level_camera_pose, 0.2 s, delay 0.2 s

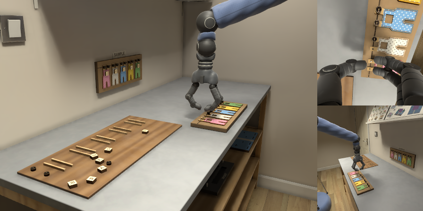R 193 361 1175, 1 100 0, 91 -1 -41, 15, tips 0 -20 159, 15 18 160, -15 18 160. Base. Camera 418, 0 28 96, 100 -1 0
R548590544501600500591499459015t500500500i500500500m500500500 B500500500

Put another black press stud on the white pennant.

R526590523501600500591499459015
